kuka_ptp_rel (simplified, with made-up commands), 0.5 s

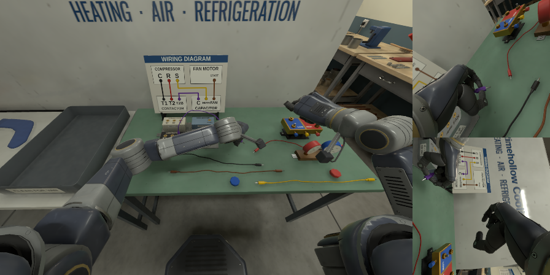R joints 89 65 -64 119 70 -52 -41, 503 -339 258, 72 -27 -64, 58 75 33, 15, tips 17 26 106, 17 68 108, 6 43 74, -10 40 66, -22 39 60. L joints -2 68 -75 82 31 -68 49, 518 -165 93, 15 -9 -98, -83 53 -18, 1, tips 18 -34 106, 19 -56 108, 6 -45 64, -10 -42 57, -22 -41 52. Torso joints 530. Base. Camera 112 -4 570, 67 -2 -74, -2 -100 0

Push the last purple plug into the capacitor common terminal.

R: PTP_REL {A1 -0.01, A2 0.07, A3 0.08, A4 -0.03, A5 0.09, A6 -0.03, A7 0.00}
R: GRIP(15.4)
L: PTP_REL {A1 12.48, A2 6.93, A3 -12.54, A4 13.35, A5 -10.15, A6 -2.28, A7 -15.34}
L: GRIP(0.0)
L: SET_thumb({thumb_x 0.5, thumb_y -1.2, thumb_z -0.2})
L: SET_index({index_x 0.4, index_y 1.2, index_z -0.3})
